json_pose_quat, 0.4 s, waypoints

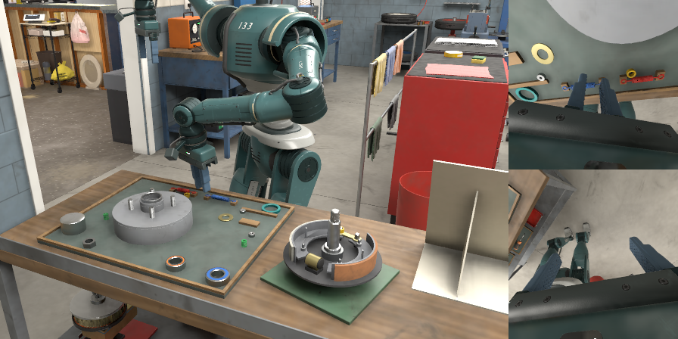R 302 -286 1188, 0 0 -100, 0 -100 0, 110. L 357 237 929, -14 -3 -99, 20 -98 0, 22. Base. Camera 810 1270 1444, -47 -79 -39, -86 51 0
{"right": {"position": [0.302, -0.286, 1.188], "rotation": [0.000, -1.000, 0.000, 0.000], "gripper": 0.110}, "left": {"position": [0.357, 0.237, 0.929], "rotation": [0.006, 0.992, 0.098, -0.074], "gripper": 0.022}, "base": [0.000, 0.000, 0.000]}

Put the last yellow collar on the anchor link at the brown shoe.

{"left": {"position": [0.382, 0.172, 0.913], "rotation": [0.016, 0.974, 0.210, -0.084]}}
